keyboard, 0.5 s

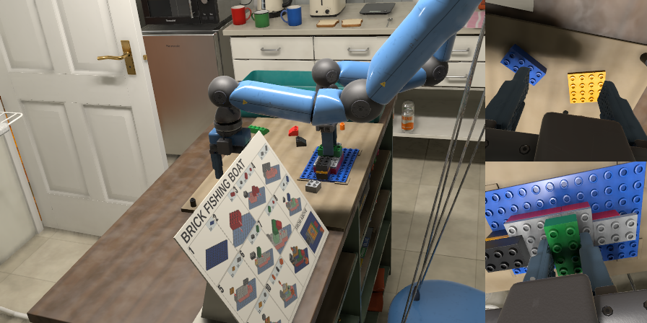R 166 728 1421, 1 100 0, 36 0 93, 31. L -97 686 1244, 0 100 0, -93 0 36, 78. Base. Camera 1657, -5 46 88, 99 11 0

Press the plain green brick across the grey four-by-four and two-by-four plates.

R> a1 f16 x31
